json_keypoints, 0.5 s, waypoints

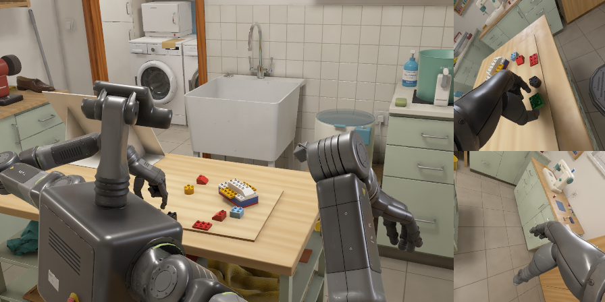R 329 -406 232, 0 0 -100, 98 -20 0, 96, tips 15 -12 123, 21 106 124, 4 106 125, -13 107 122, -28 104 102. L 322 299 50, 1 0 -100, -69 72 0, 25, tips 15 -19 124, 15 -75 126, 7 -43 74, -10 -40 66, -21 -39 59. Base. Camera -296 -776 687, 60 71 -36, 76 -65 -3
{"right": {"points": [328.5, -406.4, 352.4, 271.8, -394.5, 232.4, 385.5, -417.4, 232.5], "thumb": [15.0, -12.0, 123.1], "index": [21.1, 105.7, 124.2], "middle": [4.0, 106.3, 125.3], "ring": [-12.5, 106.7, 121.6], "little": [-28.1, 104.4, 102.2]}, "left": {"points": [321.7, 299.0, 170.3, 306.9, 315.2, 50.2, 338.1, 282.8, 50.4], "thumb": [15.0, -19.1, 124.0], "index": [14.8, -74.9, 125.5], "middle": [6.6, -43.2, 74.0], "ring": [-10.1, -40.4, 65.5], "little": [-21.2, -39.0, 59.4]}, "base": [0.0, 0.0, 0.000]}

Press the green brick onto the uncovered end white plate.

{"right": {"points": [329.7, -406.1, 352.2, 272.3, -395.4, 232.4, 386.3, -416.8, 232.0]}, "left": {"points": [323.2, 297.7, 164.3, 308.4, 314.0, 44.2, 339.6, 281.5, 44.4], "thumb": [15.1, -19.0, 124.0], "index": [14.8, -74.2, 125.5], "middle": [6.5, -43.4, 73.6], "ring": [-10.2, -40.6, 65.6], "little": [-20.9, -39.0, 59.4]}, "base": [0.5, 0.0, -0.001]}
